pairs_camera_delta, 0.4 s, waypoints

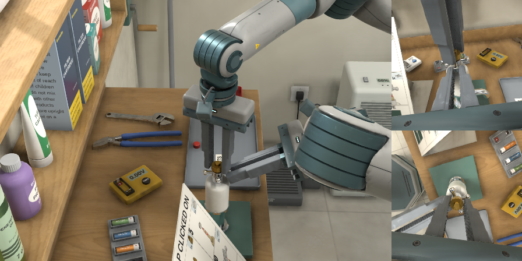R 45 68 1079, 2 78 63, -89 -28 37, 27. L 77 90 1099, -90 36 25, -4 -63 78, 10. Base. Camera 1775, -1 -78 -62

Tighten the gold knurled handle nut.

R: position x=+0 y=+0 z=+1 rotation rx=+0.0 ry=-2.6 rz=-1.9 grip=+13 | L: position x=+0 y=+0 z=+0 rotation rx=-0.1 ry=-0.1 rz=+0.1 grip=-10 | base forward=+0 left=+0 turn_left=+0.0
